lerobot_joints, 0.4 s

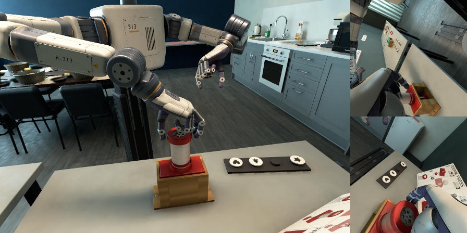R joints 98 55 -111 103 99 -38 -12, 553 -184 238, 0 1 -100, 58 82 0, 76, tips 15 1 124, 24 92 125, 6 92 125, -10 40 66, -21 39 60. L joints 66 42 -62 111 103 -70 -77, 467 51 301, 35 -28 -89, 64 77 0, 39, tips 15 -10 124, 15 -84 125, 6 -44 74, -10 -40 66, -22 -39 60. Torso joints 745. Base. Camera 874 -459 509, -69 56 -46, 66 75 -6
{"right_j1.pos": 97.9, "right_j2.pos": 54.6, "right_j3.pos": -111.3, "right_j4.pos": 102.8, "right_j5.pos": 99.2, "right_j6.pos": -37.9, "right_j7.pos": -12.2, "right_grip.pos": 79, "right_thumb_x.pos": 15.3, "right_thumb_y.pos": 1.4, "right_thumb_z.pos": 124.2, "right_index_x.pos": 23.7, "right_index_y.pos": 92.2, "right_index_z.pos": 125.2, "right_middle_x.pos": 6.3, "right_middle_y.pos": 92.3, "right_middle_z.pos": 125.4, "right_ring_x.pos": -10.1, "right_ring_y.pos": 40.3, "right_ring_z.pos": 65.7, "right_little_x.pos": -21.2, "right_little_y.pos": 39.1, "right_little_z.pos": 59.7, "left_j1.pos": 65.9, "left_j2.pos": 42.5, "left_j3.pos": -61.9, "left_j4.pos": 110.7, "left_j5.pos": 103.4, "left_j6.pos": -70.3, "left_j7.pos": -77.4, "left_grip.pos": 40, "left_thumb_x.pos": 14.6, "left_thumb_y.pos": -9.9, "left_thumb_z.pos": 124.4, "left_index_x.pos": 15.3, "left_index_y.pos": -83.8, "left_index_z.pos": 125.3, "left_middle_x.pos": 6.3, "left_middle_y.pos": -43.5, "left_middle_z.pos": 74.2, "left_ring_x.pos": -10.2, "left_ring_y.pos": -40.4, "left_ring_z.pos": 66.1, "left_little_x.pos": -21.6, "left_little_y.pos": -39.1, "left_little_z.pos": 59.7, "t1.pos": 744.9, "forward.pos": 0.0, "left.pos": 0.0, "turn_left.pos": 0.0}

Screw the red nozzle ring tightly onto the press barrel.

{"right_j1.pos": 88.8, "right_j2.pos": 47.7, "right_j3.pos": -98.1, "right_j4.pos": 85.1, "right_j5.pos": 124.4, "right_j6.pos": -63.2, "right_j7.pos": -66.8, "right_grip.pos": 79, "right_thumb_x.pos": 15.4, "right_thumb_y.pos": 1.5, "right_thumb_z.pos": 124.2, "right_index_x.pos": 23.7, "right_index_y.pos": 92.4, "right_index_z.pos": 125.1, "right_middle_x.pos": 6.3, "right_middle_y.pos": 92.1, "right_middle_z.pos": 125.4, "right_ring_x.pos": -10.1, "right_ring_y.pos": 40.3, "right_ring_z.pos": 65.6, "right_little_x.pos": -21.6, "right_little_y.pos": 39.1, "right_little_z.pos": 60.0, "left_j1.pos": 66.4, "left_j2.pos": 42.5, "left_j3.pos": -61.6, "left_j4.pos": 110.7, "left_j5.pos": 103.8, "left_j6.pos": -70.6, "left_j7.pos": -77.1, "left_grip.pos": 40, "left_thumb_x.pos": 14.7, "left_thumb_y.pos": -9.4, "left_thumb_z.pos": 124.4, "left_index_x.pos": 15.3, "left_index_y.pos": -84.0, "left_index_z.pos": 125.2, "left_middle_x.pos": 6.3, "left_middle_y.pos": -43.6, "left_middle_z.pos": 74.3, "left_ring_x.pos": -10.4, "left_ring_y.pos": -39.8, "left_ring_z.pos": 65.7, "left_little_x.pos": -20.8, "left_little_y.pos": -39.1, "left_little_z.pos": 58.9, "t1.pos": 740.2, "forward.pos": 0.0, "left.pos": 0.0, "turn_left.pos": 0.0}
